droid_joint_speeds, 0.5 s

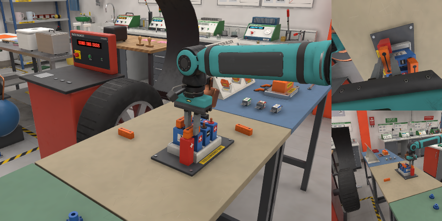R joints -8 -6 104 0 82 83, 594 76 119, 0 0 -100, 97 26 0, 19. Camera -43 648 528, 75 -55 -37, -59 -81 0

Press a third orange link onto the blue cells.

[0.00, 0.00, 0.00, 0.00, 0.01, 0.00, 0.71]
